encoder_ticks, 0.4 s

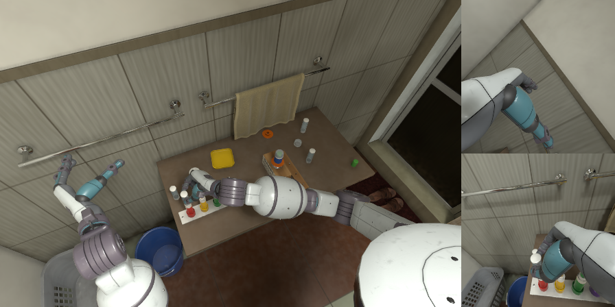R joints 57 16 -59 109 11 -71 92, 663 205 193, 11 62 -78, 98 -17 0, 13, tips 22 34 153, 23 78 155, 9 56 79. L joints 35 20 23 133 24 -68 88, 680 406 525, 85 -52 -10, -52 -86 3, 119, tips 21 13 152, 30 -130 154, 6 -130 154. Torso joints 505. Base. Camera 176 224 1106, 53 -23 -82, -42 -91 -2
2697,2226,1380,3286,2178,1242,3090,13,22,34,153,23,78,155,9,56,79,2447,2272,2308,3556,2325,1270,3054,119,21,13,152,30,-130,154,6,-130,154,505,0,0,2048

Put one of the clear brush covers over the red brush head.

2700,2236,1390,3306,2191,1229,3086,19,22,28,153,22,84,155,9,56,80,2447,2272,2308,3556,2325,1270,3054,119,21,13,152,30,-130,154,6,-130,154,505,0,0,2048
